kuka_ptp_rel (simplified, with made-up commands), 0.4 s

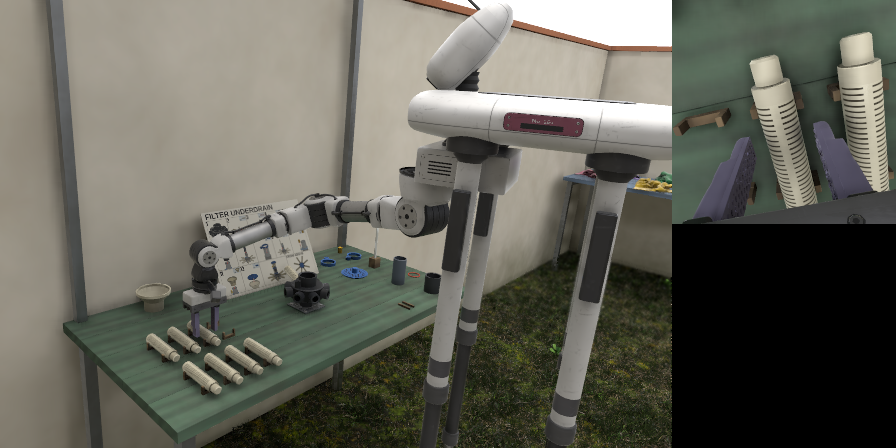R joints 23 79 -103 84 81 -76 80, 768 186 38, 0 0 -100, 29 96 0, 47. Torso joints 666. Base. Camera -104 1204 744, 42 -87 -28, -89 -45 6

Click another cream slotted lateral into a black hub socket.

PTP_REL {A1 -0.48, A2 -0.81, A3 -1.02, A4 -1.16, A5 -0.42, A6 1.26, A7 -0.29}
GRIP(15.9)
SET_torso({t1 -1.2})
